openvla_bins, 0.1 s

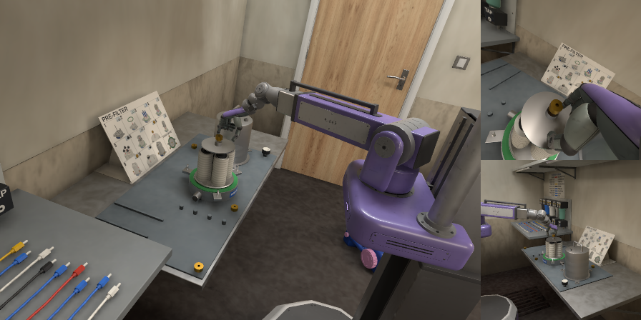R -55 -95 1367, -21 93 30, -93 -28 23, 28, tips 15 18 122, 15 85 122, 6 36 87, -8 31 79, -18 32 70. Base. Camera 1555, 14 -86 -49

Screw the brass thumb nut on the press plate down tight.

131 130 126 128 128 128 60 128 128 128 128 127 128 128 128 128 128 128 128 128 128 128 128 128 128
